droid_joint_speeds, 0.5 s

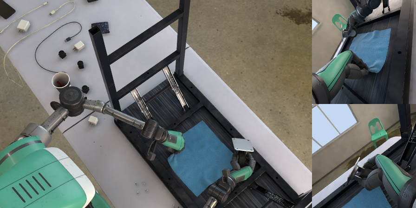R joints 56 33 -35 71 25 -24 97, 793 -229 817, 63 67 -39, 73 -68 0, 32, tips 14 22 124, 18 69 125, 4 69 125, -13 68 122, -28 64 109. L joints 91 27 -84 91 64 -56 22, 587 -38 785, 0 0 -100, -71 71 0, 0, tips 14 -39 125, 21 -52 126, 3 -51 126, -13 -47 122, -28 -49 109. Torso joints 144. Camera 247 -386 2340, 24 33 -91, 79 -61 -2

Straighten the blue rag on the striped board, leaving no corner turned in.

[0.00, 0.00, 0.00, -0.01, 0.00, 0.00, 0.00, 0.83, 0.000, 0.000, 0.000, 0.000, 0.000, 0.000, 0.000, 0.000, 0.000, 0.000, 0.000, 0.000, 0.000, 0.000, 0.000, 0.07, -0.28, 0.04, -0.38, 0.10, -0.02, -0.14, 1.00, 0.000, 0.000, 0.000, 0.000, 0.000, 0.000, 0.000, 0.000, 0.000, 0.000, 0.000, 0.000, 0.000, 0.000, 0.000, 0.001]
